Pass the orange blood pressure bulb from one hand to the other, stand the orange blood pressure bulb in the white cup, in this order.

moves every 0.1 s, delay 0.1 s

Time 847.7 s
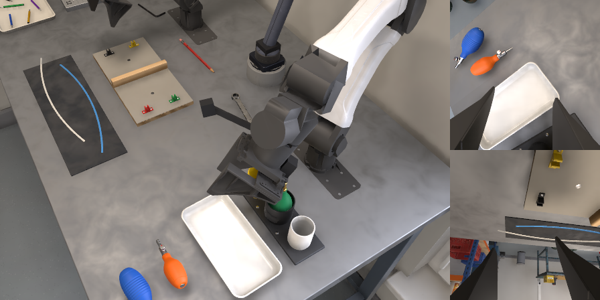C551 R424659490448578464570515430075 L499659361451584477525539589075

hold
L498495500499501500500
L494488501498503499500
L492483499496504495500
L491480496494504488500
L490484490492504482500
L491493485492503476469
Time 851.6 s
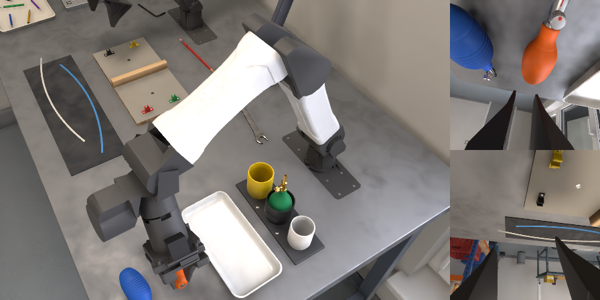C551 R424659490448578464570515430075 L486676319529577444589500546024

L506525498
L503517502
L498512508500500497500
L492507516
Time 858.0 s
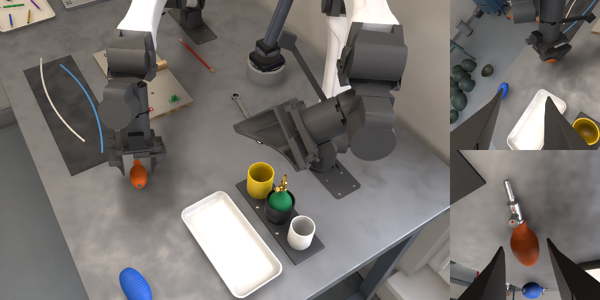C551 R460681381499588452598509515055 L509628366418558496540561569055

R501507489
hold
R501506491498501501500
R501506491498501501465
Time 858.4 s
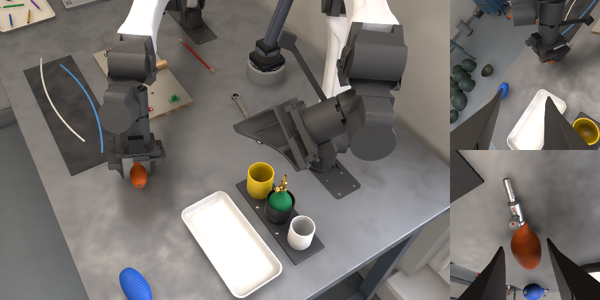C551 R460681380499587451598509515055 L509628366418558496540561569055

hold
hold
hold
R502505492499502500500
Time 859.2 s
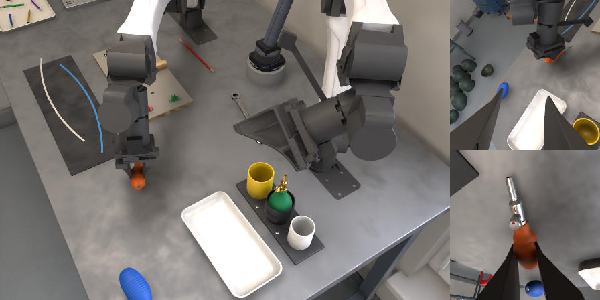C551 R460681379500586450599506509024 L509628366418558496540561569055

R514479501498519478500
R514471500497520476500
R513465500497521475500
R514458500496521474500
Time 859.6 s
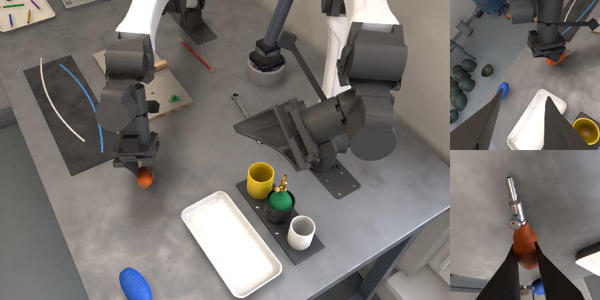C551 R464679379507586450599488494024 L509628366418558496540561569055

R516452498495520474500
R519449498495520473500
R521444497495519473500
R522441497495519473500
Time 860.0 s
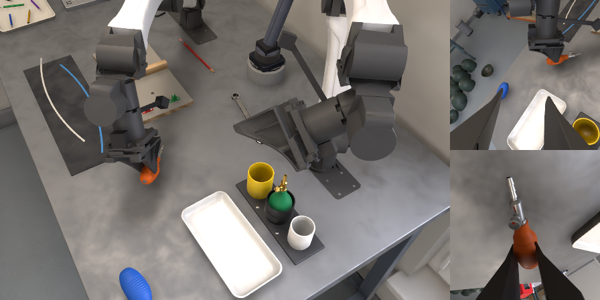C551 R467675379516584448592468476024 L509628366418558496540561569055

R522441497495519472500
R521440496496518472500
R520440496497518472500
R520443496498518472500
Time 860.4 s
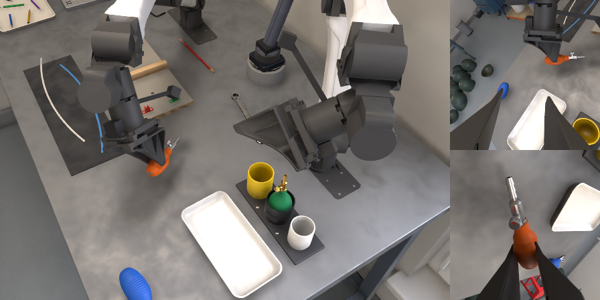C551 R472666378525579444578449463024 L509628366418558496540561569055

R519445495499517472500
R519443495499517472500
R519441493499517472500
R517438492498517472500
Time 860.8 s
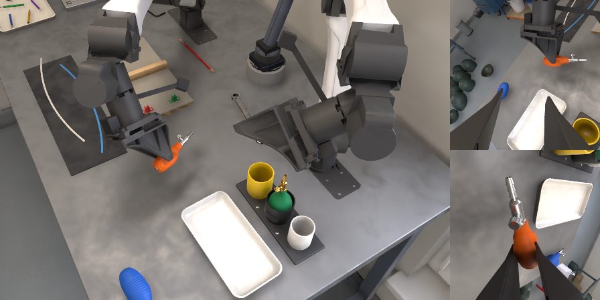C551 R477661377534575443558436450023 L509628366418558496539561569055

R516437491498517472500
R515437489498517472500
R514439488499517472500
R514444487500517472500
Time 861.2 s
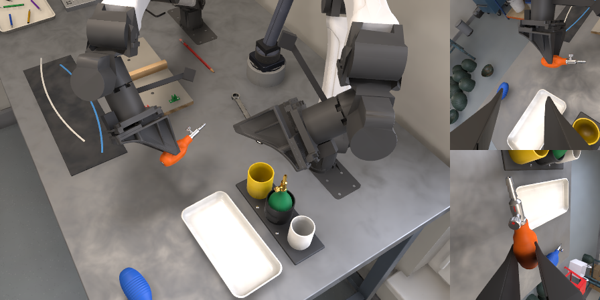C551 R481653375542569441534428439023 L509628366418558496539561569055

R514448487502517473500
R514449487502517473500
R514449488503516473500
R515449489503516473500
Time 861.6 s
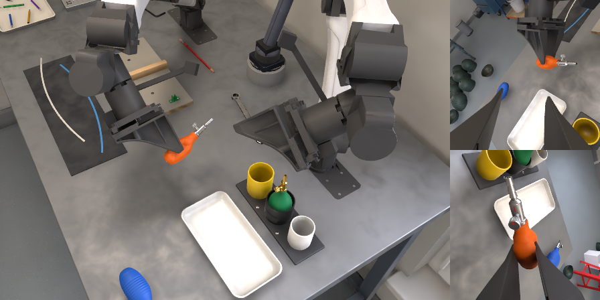C551 R485648372547564439508428431023 L509628366418558496539561569055

R515450490504516474500
R516452491505516475500
R517453491505514476500
R518455492504512478500
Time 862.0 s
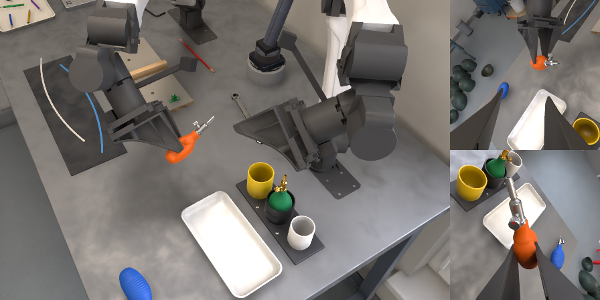C551 R487643369549560437482436426023 L509628366418558496539561569055

R518459494502509482500
R516462497500506487500
hold
hold
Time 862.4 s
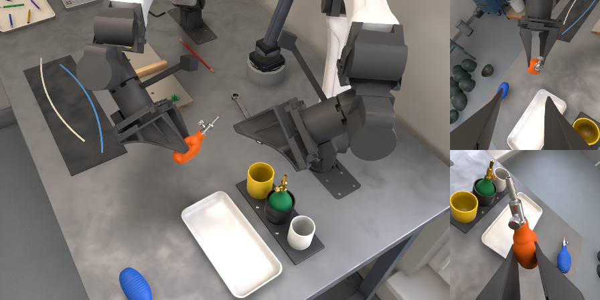C551 R490640367551557436468444424023 L509628366418558496539561569055

hold
R506469503
L498497500500500502491
L491505493499494501500
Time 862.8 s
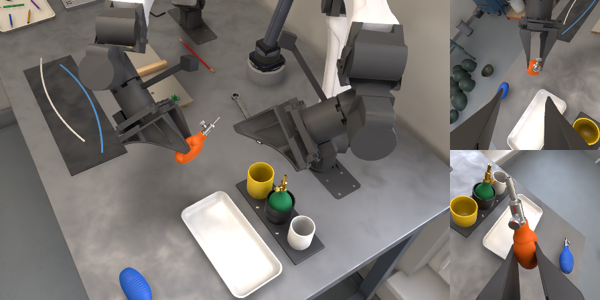C551 R490640366552557436466445423023 L509628366418558496539561569046

L481515488499489501500
L470521492498488501500
L464523497499490501500
L464518497498492501500
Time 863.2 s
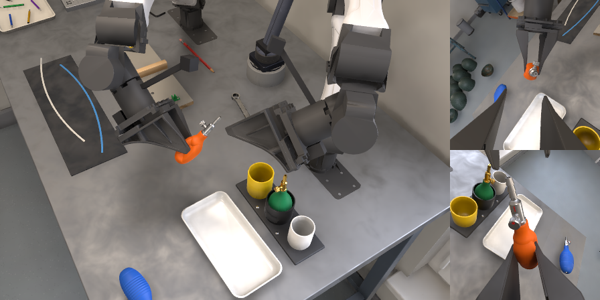C551 R490640366552557436466445423023 L503633369418558495539560570046

L468514497499494501500
L476511497499495501500
L483508497499497500500
L490506497
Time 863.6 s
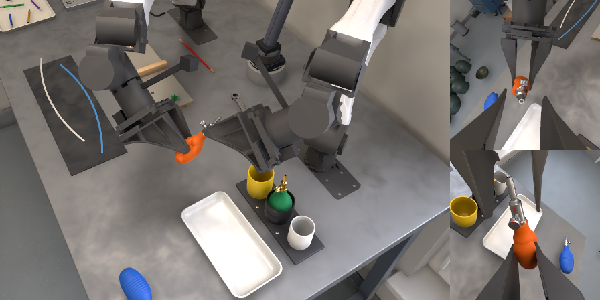C551 R490640366552557436466445423023 L495637372418557496539560570046

hold
hold
L498504496
L498503496
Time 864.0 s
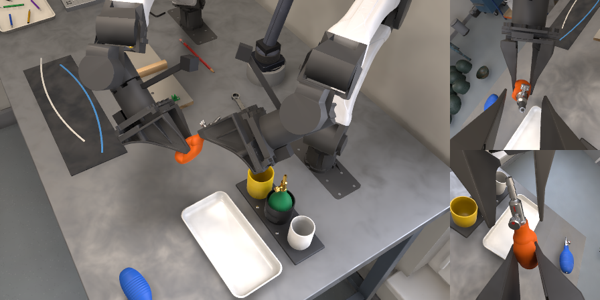C551 R490640366552557436466445423023 L494637371418557495538561570046

L495498494499498500500
L492494491499498501500
L491493490
hold
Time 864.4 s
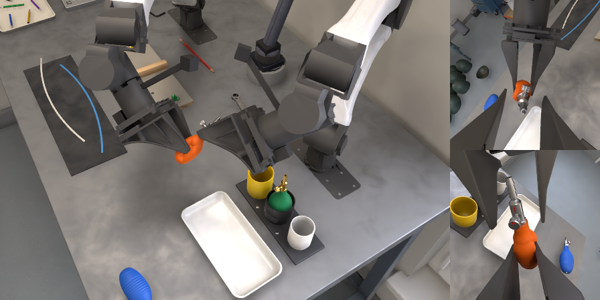C551 R490640366552557436466445423023 L493638371418557496538560571046

hold
L495489493496498502460
L496490493496498502460
L496491494496498502463
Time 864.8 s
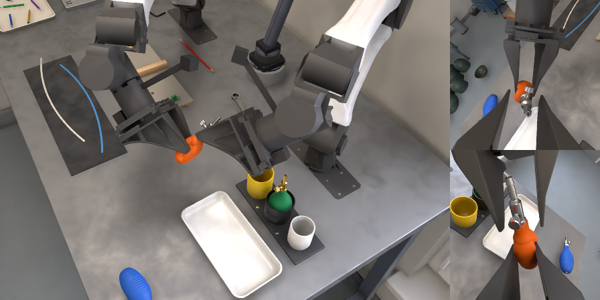C551 R490640366552557436466445423023 L492638370418557496538559571016

hold
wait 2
R506470504494499498538
hold
L496490494496498502500
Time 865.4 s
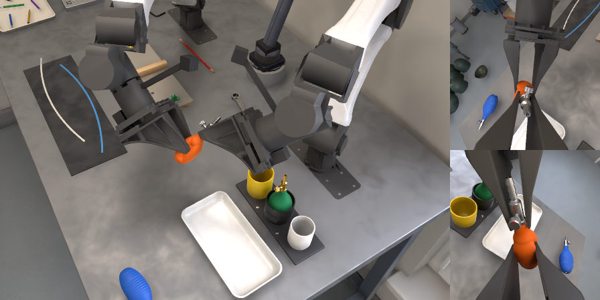C551 R490639366551557436466445424043 L492638370418558496538559571014

hold
hold
hold
R501475506495501500500
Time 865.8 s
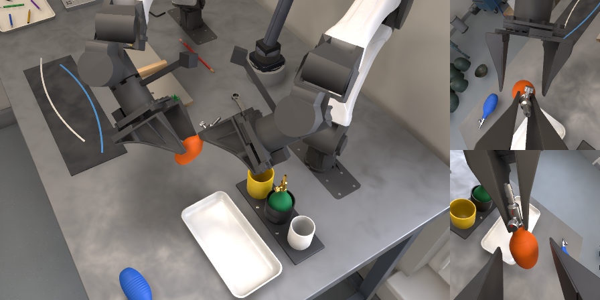C551 R490638366552556435466445424062 L492638370419558495538559571014

R490472510495506502500
R478474519496511504500 L499492494498498501500
R466478530497516507500 L503494493501496498500
R459487539498519509500 L509496490504492495500
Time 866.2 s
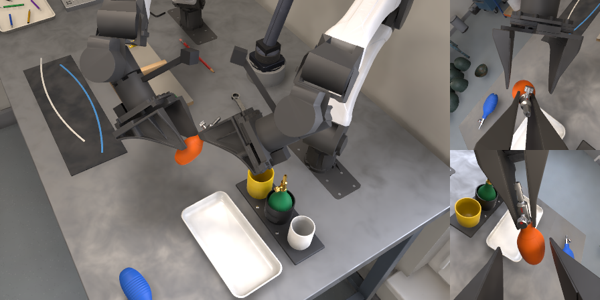C551 R488638371548559435463446424062 L492638370419558495537559572014

R456501544499521511500 L515498486507488492500
R460512546500519511500 L521499481510483489500
R470520547502516511500 L526501478512480487500
R480519542502512509500 L529502477514478486500
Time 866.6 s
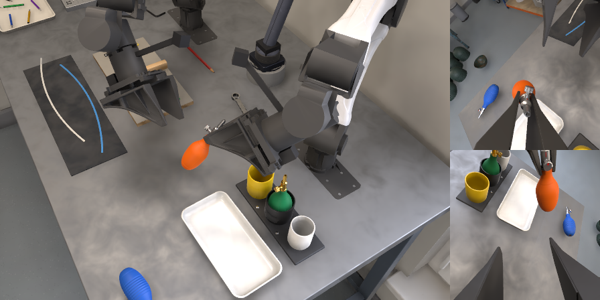C551 R478643387533566432456448427062 L497637365423563489532552579014

R486512535501509507500 L531503476515477486500
R489502524 L533505477516477487500
L534506478516476487500
R491489504495503504500 L534506480516476487500
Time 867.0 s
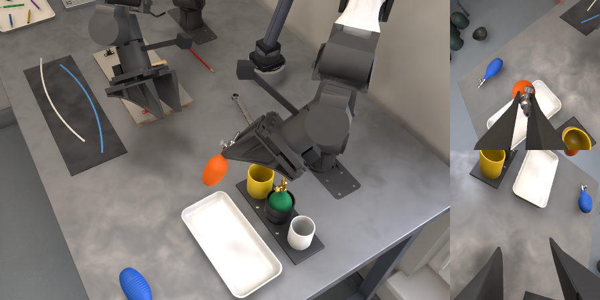C551 R477650397527571435454450427062 L505638358434573483519539590014

L534506482516477487500
L535506482516477488500
L536508482516476488500
L537510483516476488500
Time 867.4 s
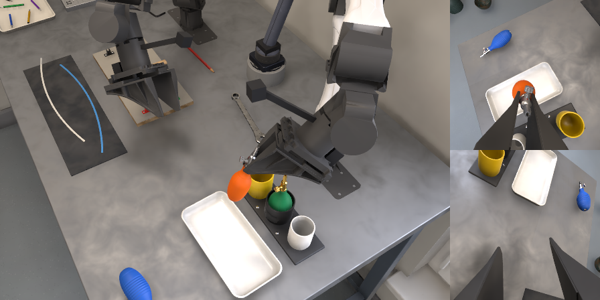C551 R476650397526570434454449427062 L514640352445581480502525597014

L538511485515476488500
L539511486515476488500
L540512488515476488500
L540512492515477489500
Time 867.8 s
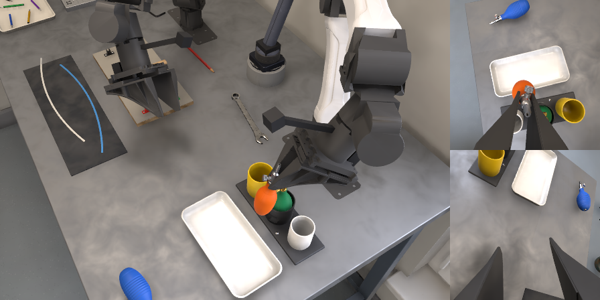C551 R476650397526570434454449427062 L524644348457589482483512598014

L540512496515478490500
L536510500513480491500
L530507502510484493500
L521504503507488495500
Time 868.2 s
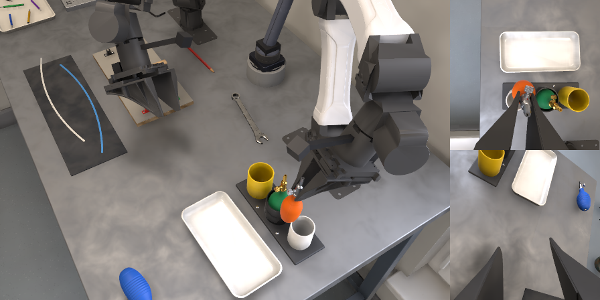C551 R476650397526570434454449427062 L534647346467593485466503594014

L514501502
L508500501503495497500
hold
hold
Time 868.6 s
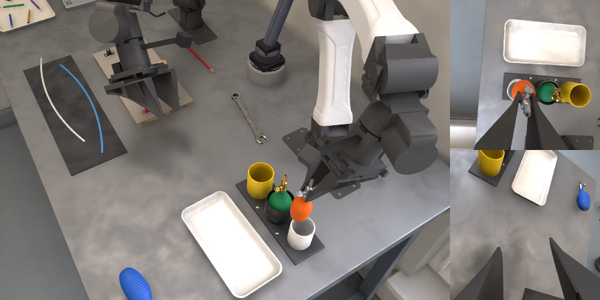C551 R476650397526570434454449428062 L536648347470594487461501592014

L508503496498498495500
L512508492496499492500
L514516491494500490500
L514524491492501490500
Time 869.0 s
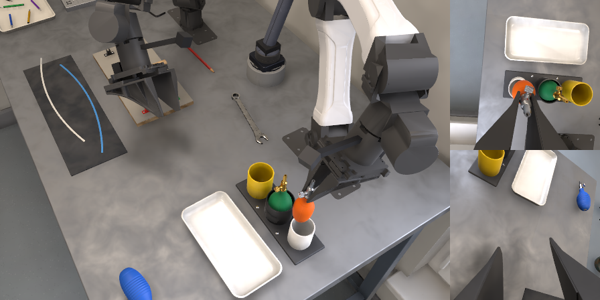C551 R476650397526570434454449428062 L538649346473595486461503592014

L511531493492501492500
L509533494492502494500
L507534494493502495500
L506534494494502496500
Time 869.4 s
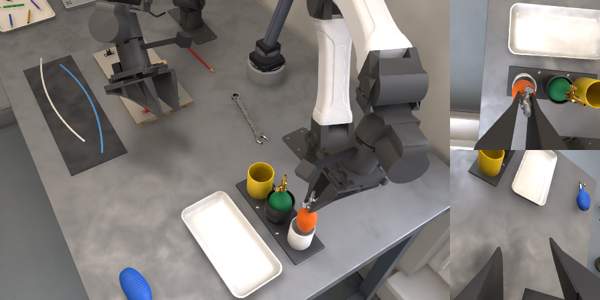C551 R476650397526570434454449428062 L539659347477596484462506592014

L505531495495501497500
L505528496496501497500
L505523498497500497500
L505518499498500497500
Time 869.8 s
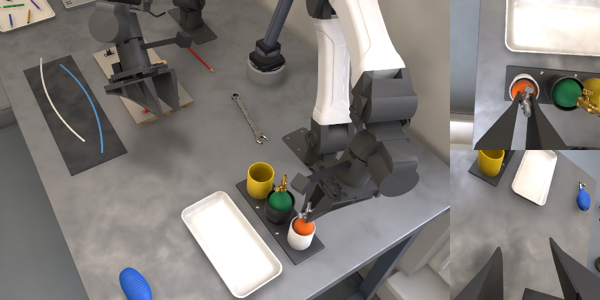C551 R476650397526570434454449428062 L539667347477596484462507592014

L505513500
hold
L505507500499500497500
hold
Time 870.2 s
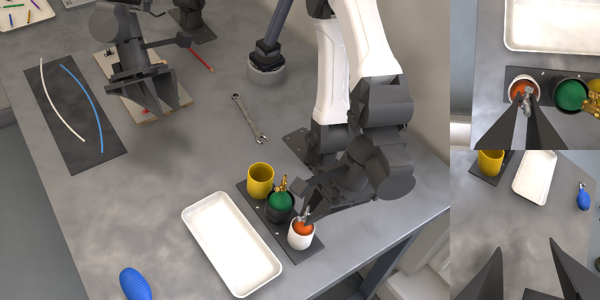C551 R476650397526570434454449428062 L539669347477596483462507592014

L505507500500500497528
hold
hold
hold
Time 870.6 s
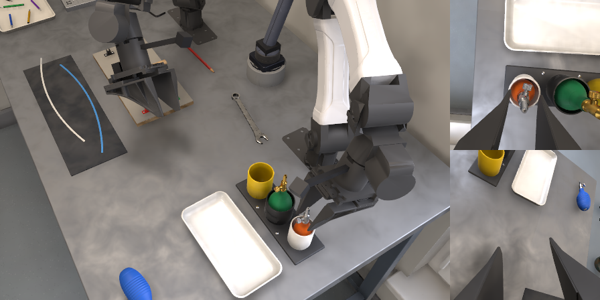C551 R476650397526570434454449428062 L540669348477596483462507592042

L504504500499501498500
L501496504500505502500
L498484507499510507500
L497468503498510511500
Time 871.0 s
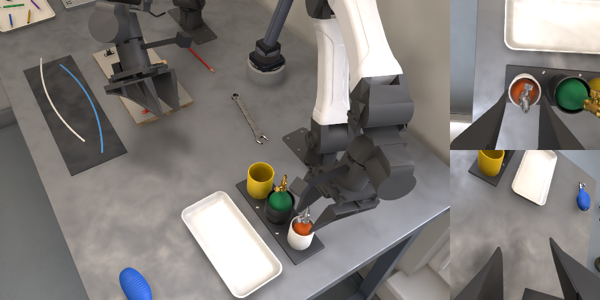C551 R476650397526570434454449428062 L540669348477596483463508593042

L493449497496509516500
L487434492492506517500
L480428493489503516500
L473429500488501514500
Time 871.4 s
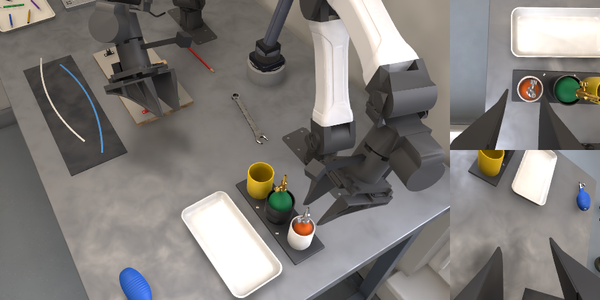C551 R476650397526570434454449428062 L540654344467592477467511594042

L471432505486500511500
L473441509486500508500
L477454510488500506500
L484470508
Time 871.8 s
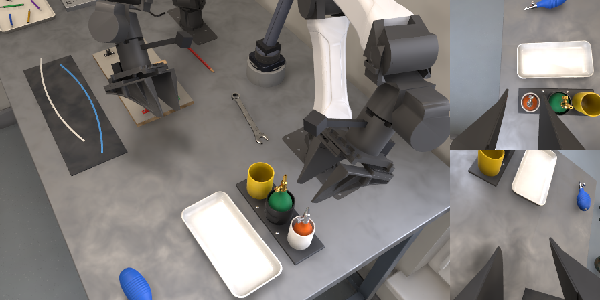C551 R476650397526570434454449428062 L533637345461585464468525591042

hold
hold
hold
hold
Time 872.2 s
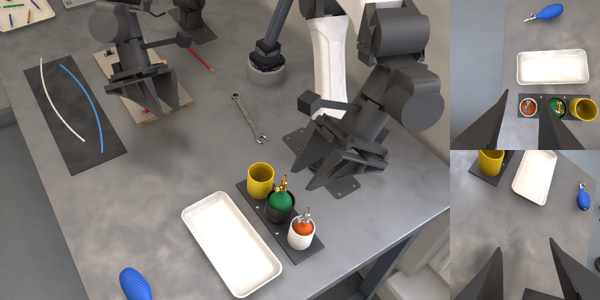C551 R476650397526570434454449428062 L532635345460583462467526591042

hold
hold
hold
hold
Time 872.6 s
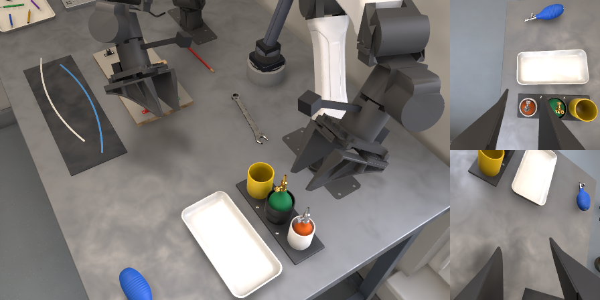C551 R476650397526570434454449428062 L532635345460583462466526591042

hold
hold
hold
hold
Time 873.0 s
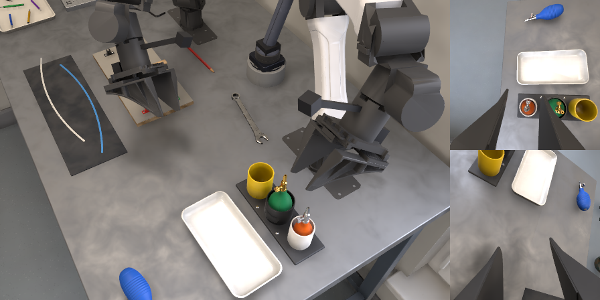C551 R476650397526570434454449428062 L532635345460583462466526591042

done
